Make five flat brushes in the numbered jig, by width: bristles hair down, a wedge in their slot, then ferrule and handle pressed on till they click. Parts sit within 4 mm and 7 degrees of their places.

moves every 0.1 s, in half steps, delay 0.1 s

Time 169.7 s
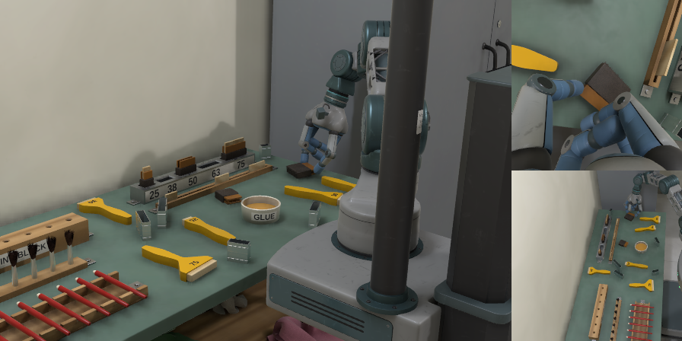C519 R539643694467594489464498593056t500462657i485500628m500536659r523500597e569559638

R455434486535462516500e510436448
R441442480548450520500
R436454478556444520500
R431464478561444516500
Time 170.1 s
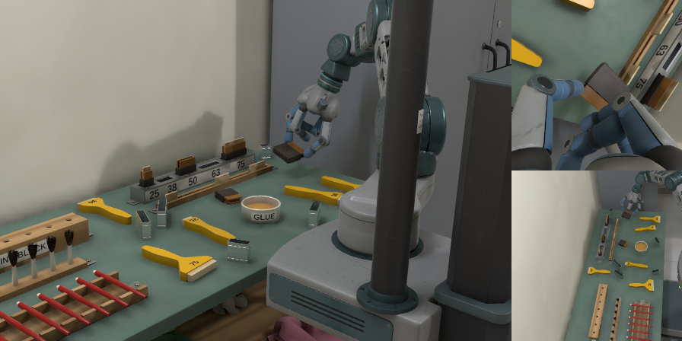C519 R529630691458591504440469574056t500462657i485500628m500536659r523500597e570547628

R429472480564446513500
R429478480565446509500
R431482478568448506500
R429486480569452502500
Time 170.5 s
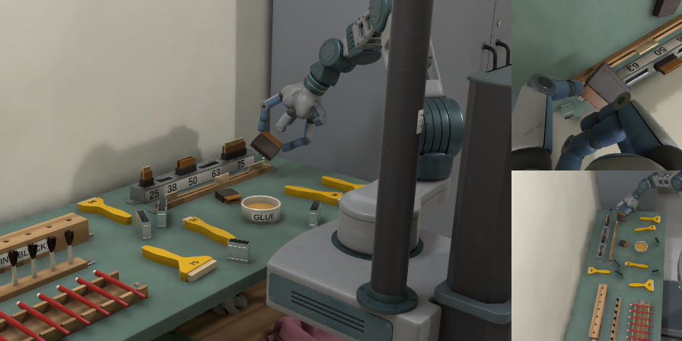C519 R513624687445580526423440522056t500462657i485500628m500536659r523500597e571538615

R431490481572456499500
R428492481574458495500
R428496481575462493500
R427500483575466490500e469518491
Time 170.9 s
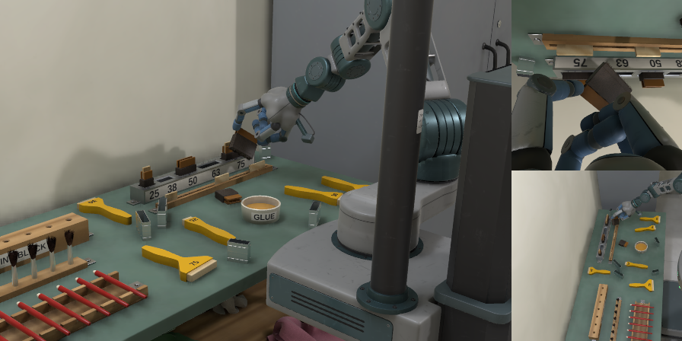C519 R498621684435562544424446464056t500462657i485500628m500536659r523500597e568536608

R427506485575470488500e462530498
R429510488571474486500e455530505
R435516491565480486500
R448522495547488490500
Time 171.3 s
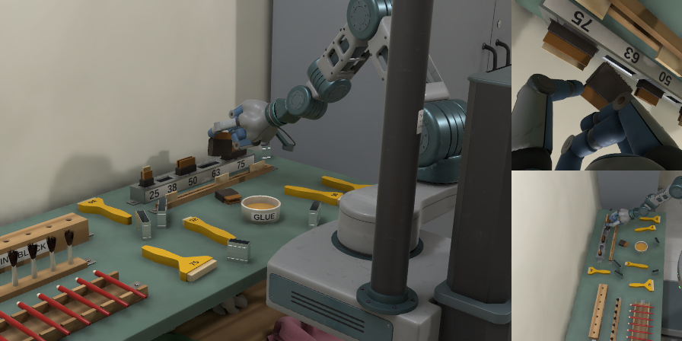C519 R483622681429541557433482428056t500462657i485500628m500536659r523500597e560540608

R466522500531494494500
R484514501
hold
R499500501500500500500
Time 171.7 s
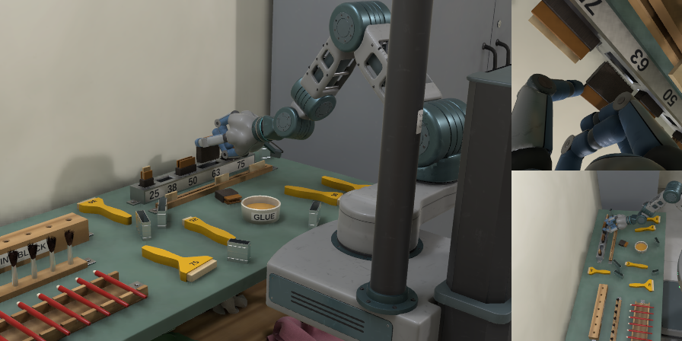C519 R476626681428532561436500424056t500462657i485500628m500536659r523500597e552546611

hold
hold
hold
R503504500501498501500
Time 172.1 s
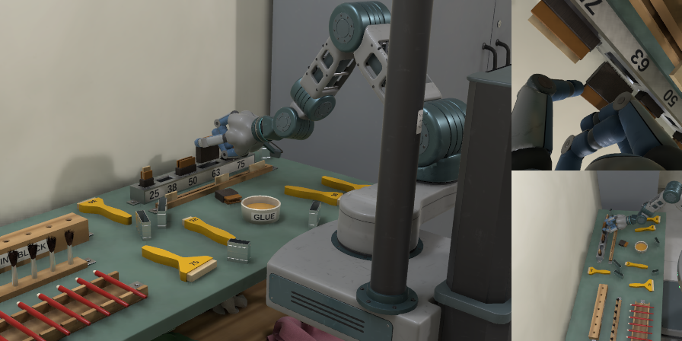C519 R476626681428533561436500424056t500462657i485500628m500536659r523500597e552547611

R504508501501496501500
R504510501
R501512501
R500510500
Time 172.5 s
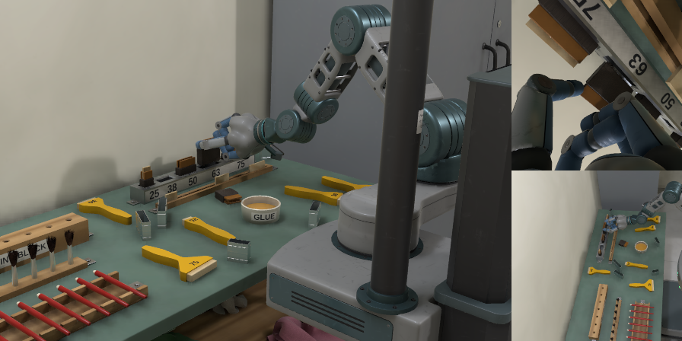C519 R477627681426532560437500422056t500462657i485500628m500536659r523500597e553548612

R500510500
R500510500
R500510500
R500510500
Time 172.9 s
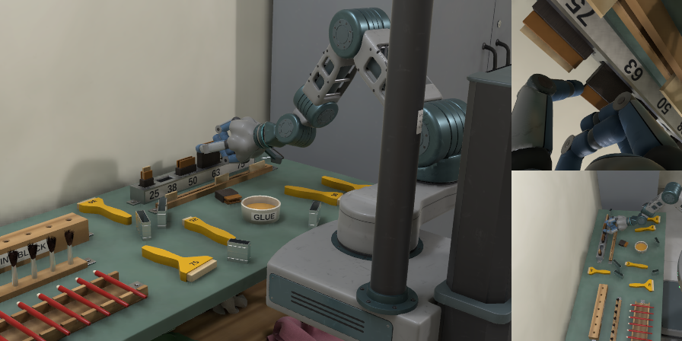C519 R477630681426532560437500422056t500462657i485500628m500536659r523500597e552550613

R500510500
R500510500
R500510500
R501510499
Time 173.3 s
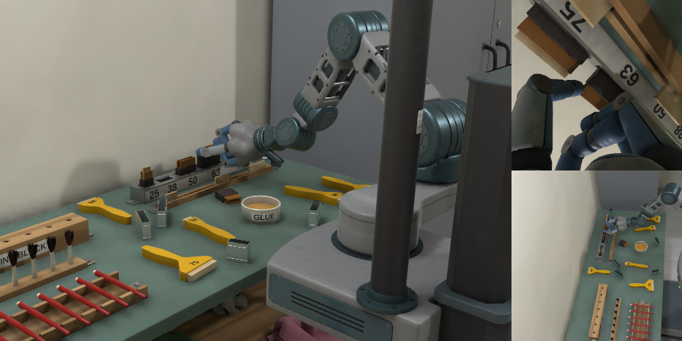C519 R477632681426532560437500422056t500462657i485500628m500536659r523500597e552552614

R499510499
R499510499
R500510500
R500508500
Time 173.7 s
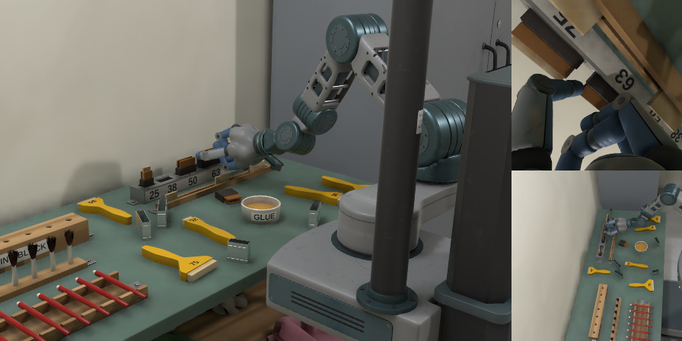C519 R477634681426532560437500422056t500462657i485500628m500536659r523500597e551553615

hold
hold
Rt500495500m500508500
Rt500491500m500511500
Rt500488500m500511500
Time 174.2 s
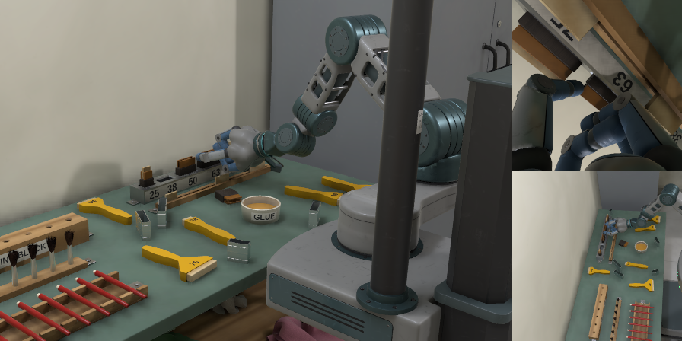C519 R477635681426532560437500422057t500461657i485500628m500537659r523500597e551554616

Rt500495500m500506499
Rt500502500m500500499
Rt500508501m500497500
Rt500506501m500496500
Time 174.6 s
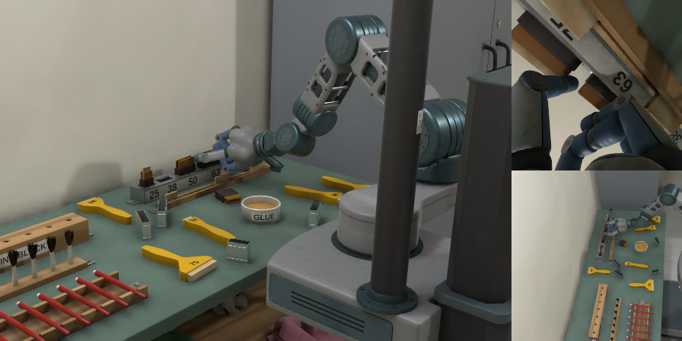C519 R477635681426532560437500422074t500453657i485500628m500546658r523500597e551554616

Rt500502500
Rm500499500
Rt500499499
Rt500499500
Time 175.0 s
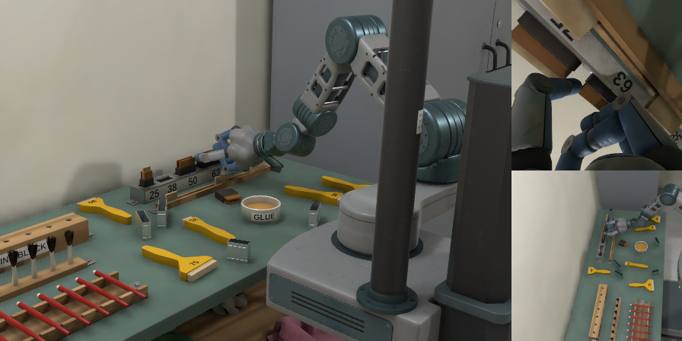C519 R477635681426532560437500422066t500458657i485500628m500542658r523500597e551554616

hold
R501496499
R509484492496502501500
R514472483489504506500
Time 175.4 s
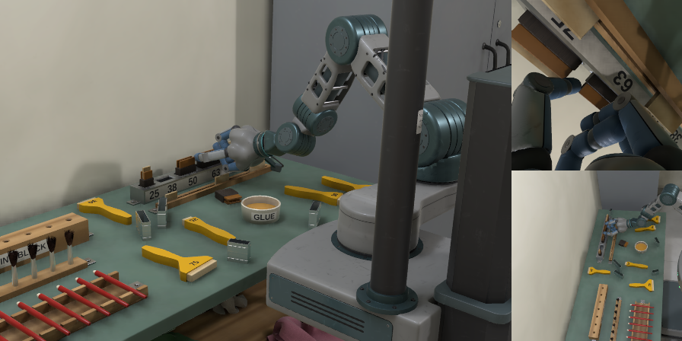C519 R477634681426532560437499423067t500457657i485500628m500542658r523500597e551554615

R516472476470512513500
R513482473450522521500
R510488470436530527500m500501499
R509492466431536529500
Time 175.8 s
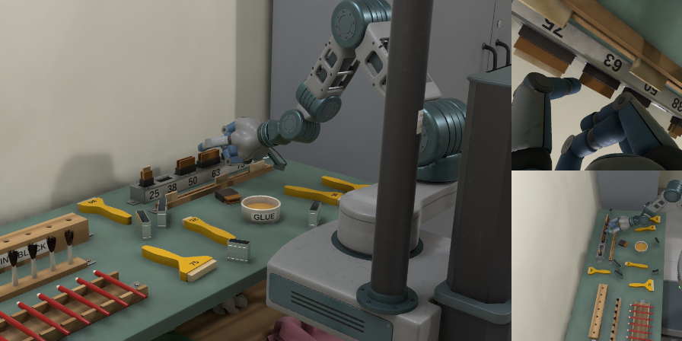C519 R480629676429539559430472434067t500457657i485500628m500542658r523500597e553545610

R510494465431542529500e497456460
R510496465432544528500
R510496468432548528500
R507498468433550527500
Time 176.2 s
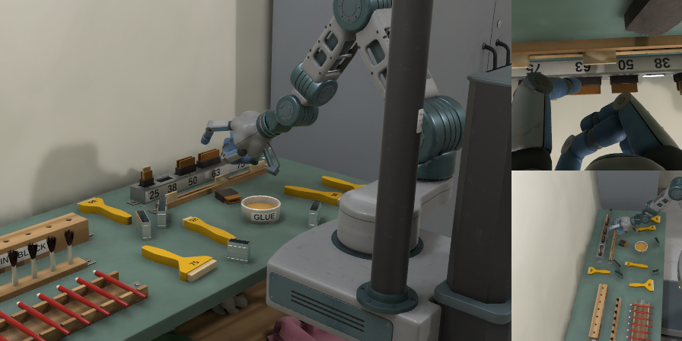C519 R483628668436553555428433481067t500457657i485500628m500543657r523500597e553536603

R507500468436554527500
R509500466439556527500
R507500468440560525500
R506502469443562522500
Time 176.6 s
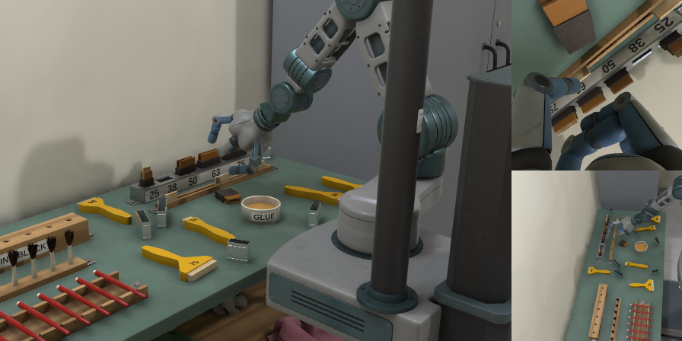C519 R485629661446567551448426541067t500457657i485500628m500543657r523500597e552530597

R506502469445564521500
R507504468448566521500
R509504469450570521500
R506506469453572518500e497498486
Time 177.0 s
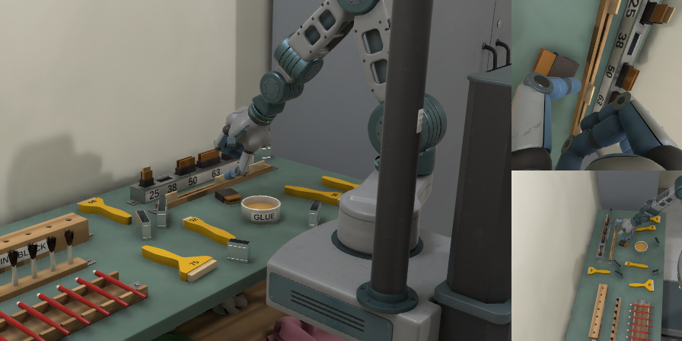C519 R487630654457578545490446583068t500457657i485500628m500543657r523500597e552526593

R506508469456572515500e493500490
R509508469459574515500
R506512469462576515500
R506516469465578513500
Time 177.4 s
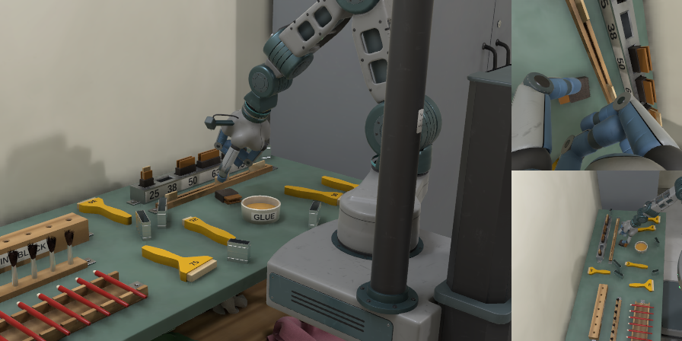C519 R488632647469587539543476587068t500457657i485500628m500543657r523500597e550525590

R507518470467574510500
R506520475473566507500
R503522480482550504500
R501524487489532503500
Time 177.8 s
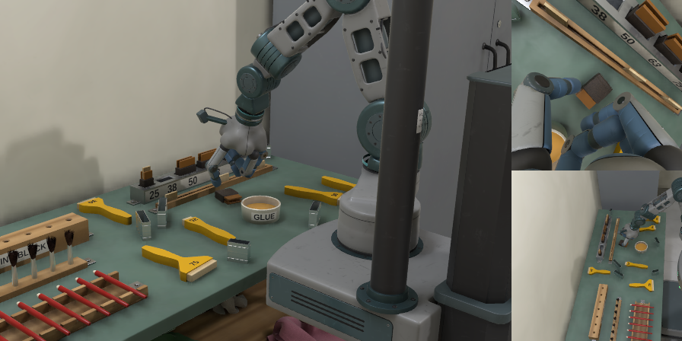C519 R490636641481593532582497557068t500457657i485500628m500543657r523500597e546525590

R500516494496516501500
hold
R500500500500500500500
hold
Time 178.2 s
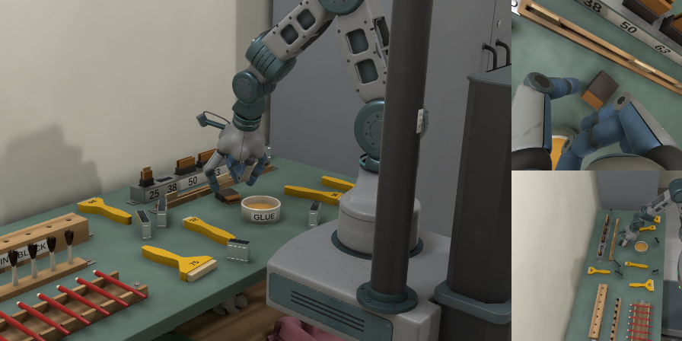C519 R490639639483594531588500548068t500457657i485500628m500543657r523500597e542526591

R501502501
R500508500
R500516500500498500500
R499524499
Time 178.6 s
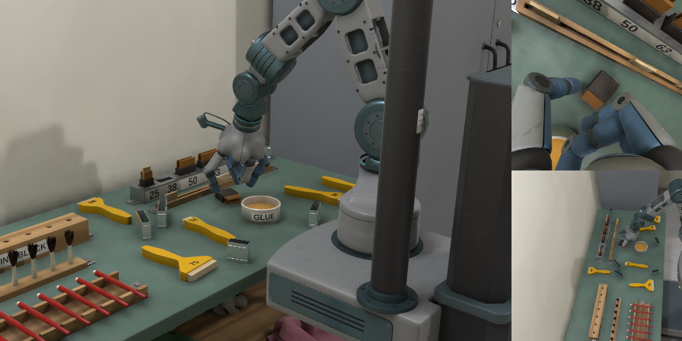C519 R490640640483594530588500548068t500457657i485500628m500543657r523500597e542526592

R500528500500498500500
R500526500
R500518500
R499510499
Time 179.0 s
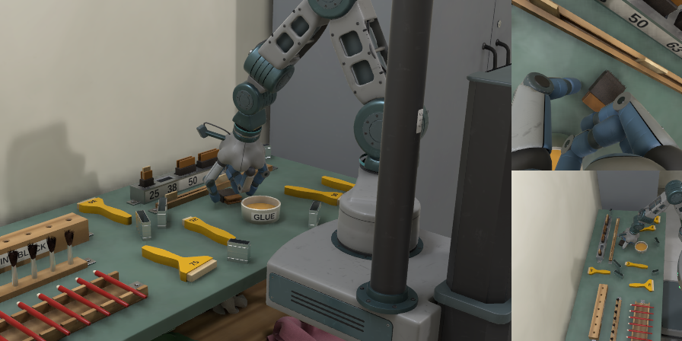C519 R490645640483594530587500549068t500457657i485500628m500543657r523500597e539528594

hold
R500500500
hold
Rt500511500m500489500
Rt500517500m500493502
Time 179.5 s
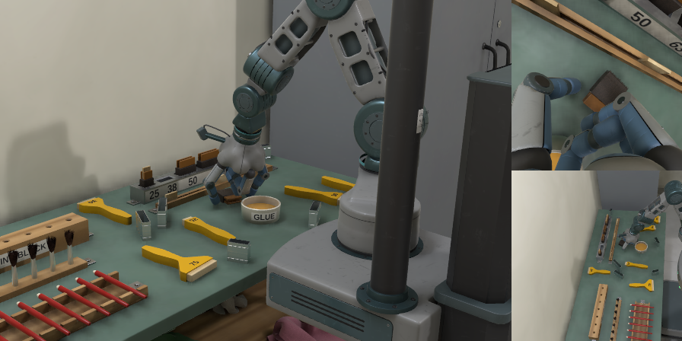C519 R490646640483594530587500549067t500457657i485500628m500543657r523500597e538529594

Rm500493502
Rm500492501
Rm500490500
Rm500488499
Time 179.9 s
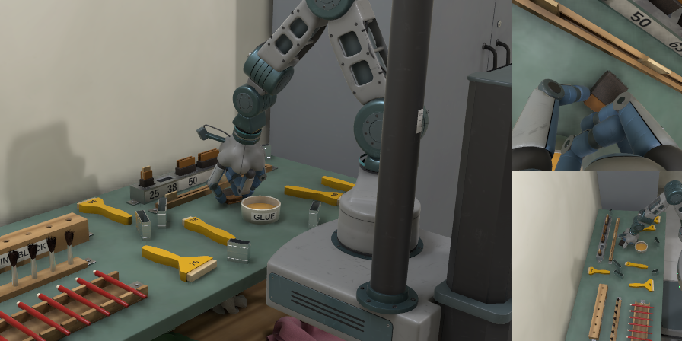C519 R490646640483594530587500549040t500473657i485500628m500533659r523500597e538529594

hold
Rm500490498
Rm500486496
Rt500503501m500484494
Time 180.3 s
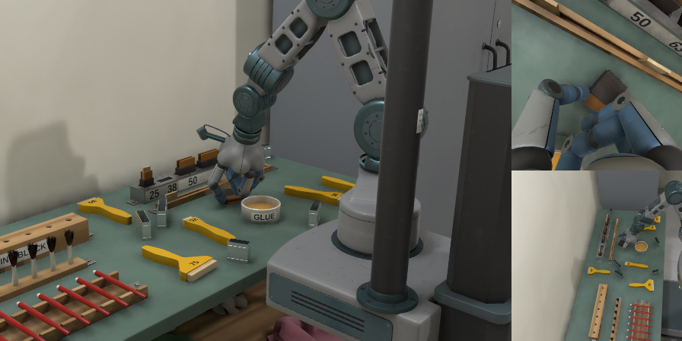C519 R490646640483594530587500549034t500472658i485500628m500525659r523500597e538529594

Rt500505500m500484493
Rt500508499
Rt500512496m500489494
R499498501
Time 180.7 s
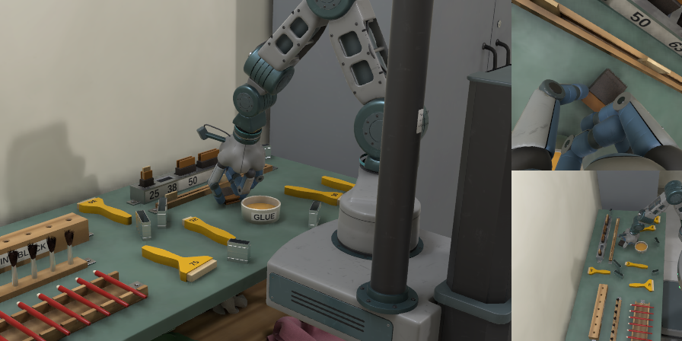C519 R490646640483594530587500549032t500470660i485500628m500521658r523500597e538528594

R499480501501496499500
R497460503504486499500
R489452503513464496500
R480454506521444493500
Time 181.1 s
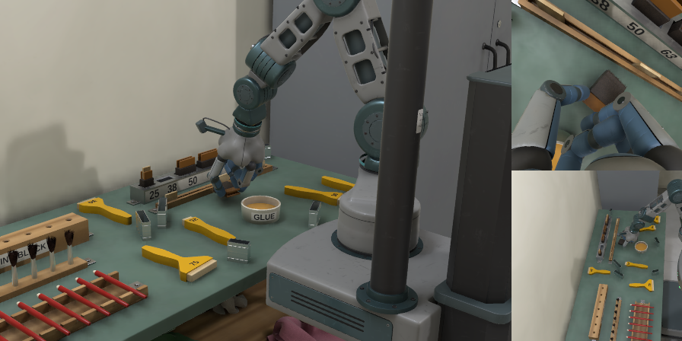C519 R490640640481593531583498556031t500473659i485500628m500523658r523500597e541527593

R473464507530430490500
R472470508534426489500
R470478507537426486500
R470480507540428483500
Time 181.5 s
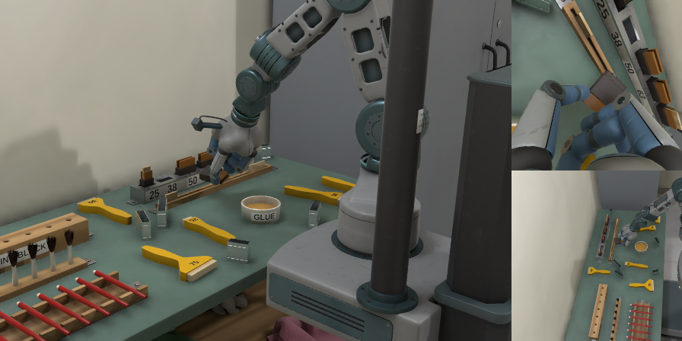C519 R484633642470587539544476587031t500473659i485500628m500523658r523500597e545525589

R469484508541428482500
R470486510543430480500
R472488508547432479500
R470488507550434479500e493510499
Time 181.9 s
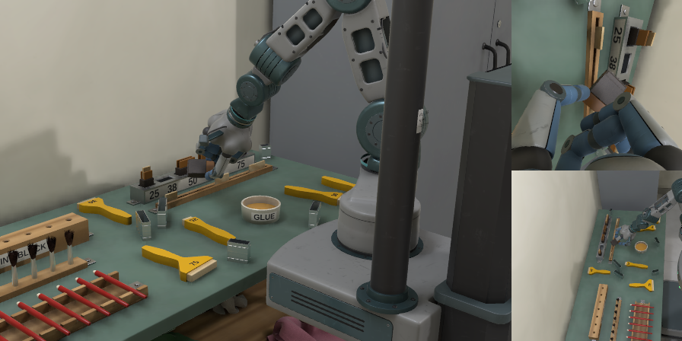C519 R477629644460579547492446584031t500473659i485500628m500523658r523500597e545525588

R469490508551438478500
R473492510552440473500
R470494510554442472500
R469494508557444472500
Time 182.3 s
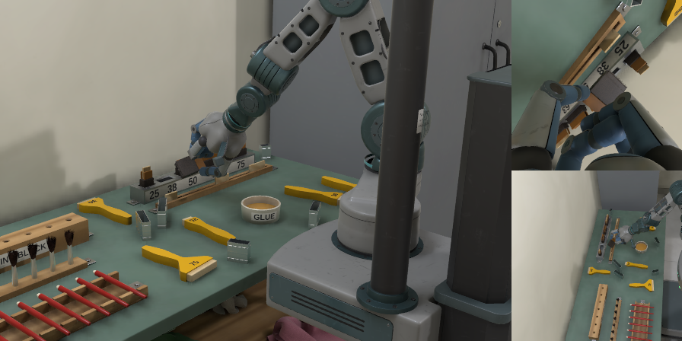C519 R470627646450568554449427545031t500473659i485500628m500523658r523500597e542527588

R470496510560446472500
R469496508560448469500
R469498508561452468500
R469498511564456468500
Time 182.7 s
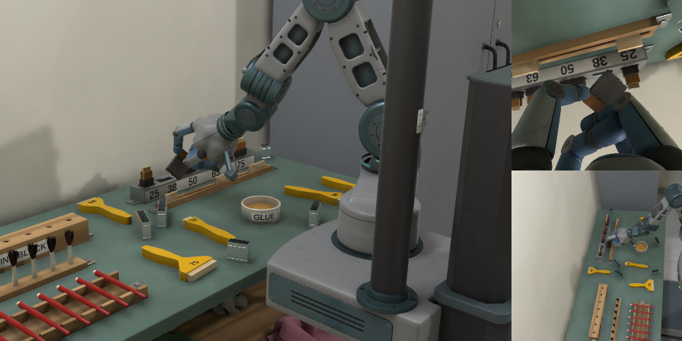C519 R463625648441555559426434488031t500473659i485500628m500523658r523500597e535529589

R469502511565458466500
R469504511565462466500e449534505
R469506511562466469500
R472506511557472472500
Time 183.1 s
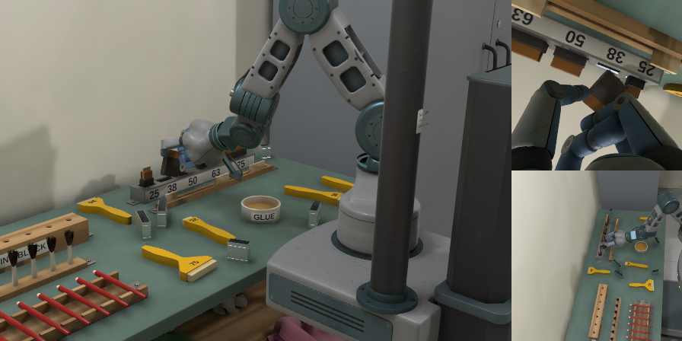C519 R456625650434541563425471441031t500473659i485500628m500523658r523500597e525535590

R477510511543480478500
R484512510528488486500
R491510506514496494500
hold
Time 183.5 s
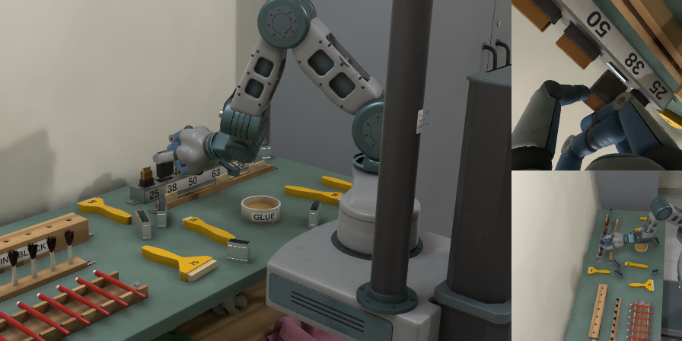C519 R452627652431533565432501427031t500473659i485500628m500523658r523500597e515542592

R500500500500500500500
hold
hold
hold
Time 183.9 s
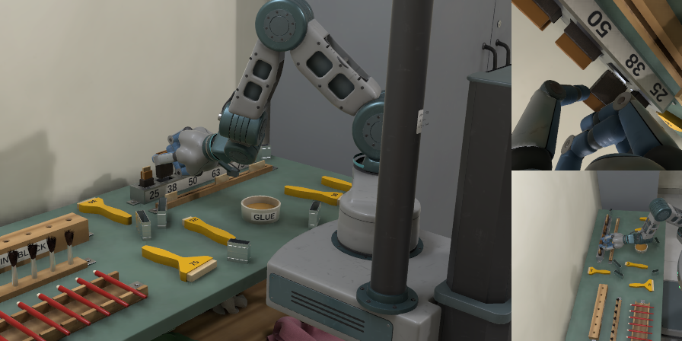C519 R451628652431532565432501427031t500473659i485500628m500523658r523500597e514543592

R501500501
R503502503
R504502504499500501500
R504502504
R503504503
